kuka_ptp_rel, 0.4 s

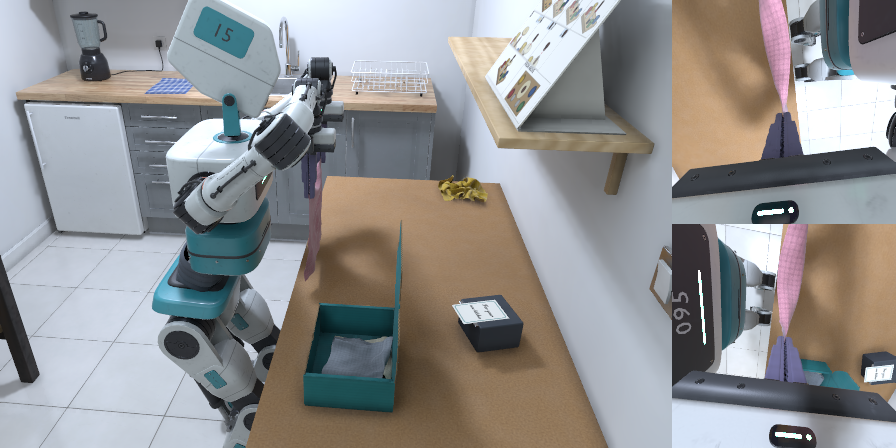R joints 133 23 -88 113 134 -91 2, 270 -44 1096, 0 0 -100, 100 0 0, 2. L joints 122 53 -75 126 131 -109 -7, 270 202 1096, 0 0 -100, -100 0 0, 2. Torso joints 311. Base. Camera 456 -1297 1673, -8 88 -47, 100 10 0

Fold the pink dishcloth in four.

R: GRIP(0.0)
L: GRIP(0.2)
